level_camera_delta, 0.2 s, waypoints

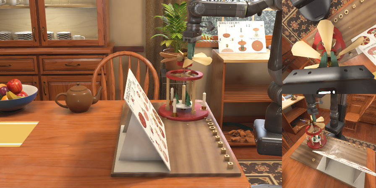R 230 317 1635, -6 100 2, -50 -1 -87, 11. Base. Camera 1382, 0 29 96, 100 1 0

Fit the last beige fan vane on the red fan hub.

R500500500499500498503 B500500500
